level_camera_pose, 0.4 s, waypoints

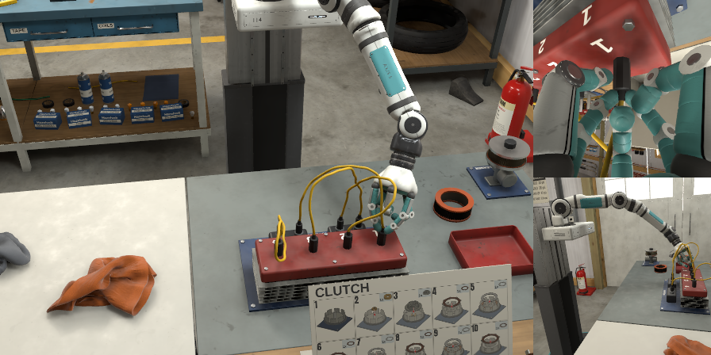R 283 998 1104, -28 76 -59, 28 -52 -81, 25, tips 0 -31 147, 26 -8 108, 8 6 147, 12 -17 93, -9 -5 147. Base. Camera 1164, 0 61 79, 100 0 0
R571750526472576441528448419025t500500500i500500500m500500500r500500500l500500500 B500500500

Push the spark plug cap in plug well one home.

R571750527473576442528448419032t500499501m506509501l490496501
